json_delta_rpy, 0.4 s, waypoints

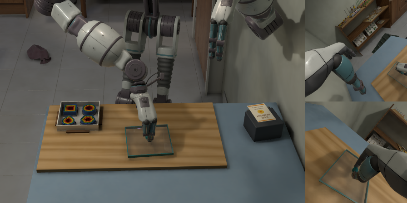R 707 206 841, 0 0 -100, 89 46 0, 6, tips 22 39 153, 24 77 155, 9 54 82. L 714 441 1279, 0 0 -100, -100 0 0, 119, tips 21 13 152, 30 -130 154, 6 -130 154. Base. Camera 2160 613 2077, -79 -21 -58, -27 96 1

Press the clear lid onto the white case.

{"right": {"position": {"x": -6.2, "y": -25.8, "z": 46.0}, "rotation": {"roll": 0.1, "pitch": 0.3, "yaw": -0.1}, "grip": 0.00, "thumb": {"thumb_x": 1.9, "thumb_y": 17.4, "thumb_z": -5.0}, "index": {"index_x": 2.8, "index_y": -16.4, "index_z": -5.3}, "middle": {"middle_x": 0.0, "middle_y": 1.0, "middle_z": -2.6}}, "left": {"position": {"x": -0.4, "y": -0.1, "z": 0.9}, "rotation": {"roll": 0.0, "pitch": 0.1, "yaw": 0.0}}, "base": {"forward": 0.1, "left": 0.0, "turn_left": 0.0}}
